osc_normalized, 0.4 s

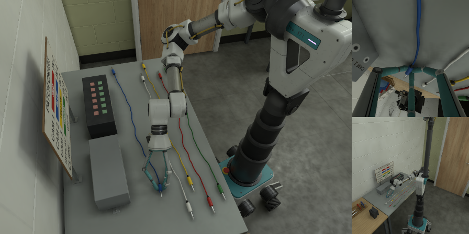R 543 11 17, 31 63 -71, -90 44 0, 8, tips 0 -14 199, 5 7 196, -5 7 197. Base. Camera 736 369 920, -35 -53 -77, -86 51 4

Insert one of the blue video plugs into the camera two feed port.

[-0.006, 0.002, 0.030, 0.000, 0.000, 0.000, 1.00, 0.000, 0.000, 0.000, 0.000, 0.000, 0.000, 0.000, 0.000, 0.000, 0.000, 0.000, 0.000]
